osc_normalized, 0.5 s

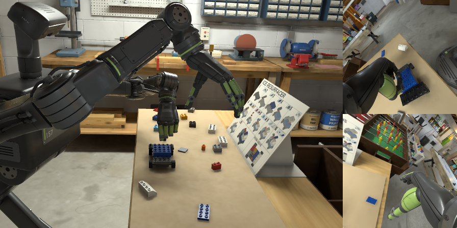R 587 -89 334, -1 1 -100, 100 0 -1, 96, tips 15 -12 123, 21 106 124, 4 106 125, -13 107 122, -28 104 102. L 390 199 94, 0 1 -100, -28 96 1, 0, tips 17 -40 106, 19 -52 107, 6 -44 68, -10 -42 60, -21 -41 54. Base. Camera 650 -808 563, -21 92 -33, 97 24 5

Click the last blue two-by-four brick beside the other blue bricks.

[-0.007, 0.034, 0.006, -0.005, -0.002, 0.000, -1.00, 0.000, 0.000, 0.000, 0.000, 0.000, 0.000, 0.000, 0.000, 0.000, 0.000, 0.000, 0.000, 0.000, 0.000, 0.000, -0.005, 0.027, -0.004, -0.005, -0.002, 0.000, 0.99, 0.000, 0.000, 0.000, 0.000, 0.000, 0.000, 0.000, 0.000, 0.000, 0.000, 0.000, 0.000, 0.000, 0.000, 0.000, -0.258, 0.715, 0.000]
